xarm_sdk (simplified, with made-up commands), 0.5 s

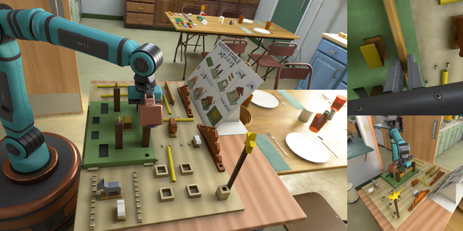R 668 -154 1017, 1 1 -100, 97 26 1, 9. Base. Camera 735 -804 1530, 5 80 -60, 99 4 14
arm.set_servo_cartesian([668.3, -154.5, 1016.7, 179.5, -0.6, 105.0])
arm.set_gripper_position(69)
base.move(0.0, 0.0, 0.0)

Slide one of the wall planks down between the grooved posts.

arm.set_servo_cartesian([668.4, -154.5, 988.4, 179.5, -0.6, 105.0])
arm.set_gripper_position(2)
base.move(0.0, 0.1, 0.0)
